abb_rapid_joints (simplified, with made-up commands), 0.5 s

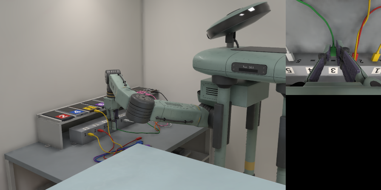R joints -77 103 77 105 -105 -98 -36, 665 184 60, 2 1 -100, -10 99 0, 15. Torso joints 587. Base. Camera -461 1153 570, 67 -70 -23, -73 -69 -2
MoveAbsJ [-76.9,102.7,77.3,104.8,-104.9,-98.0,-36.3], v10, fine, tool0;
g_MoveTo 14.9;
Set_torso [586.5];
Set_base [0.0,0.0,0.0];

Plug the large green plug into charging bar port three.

MoveAbsJ [-74.8,102.6,77.9,101.6,-104.2,-98.3,-35.3], v30, fine, tool0;
g_MoveTo 0.0;
Set_base [0.1,0.0,0.0];
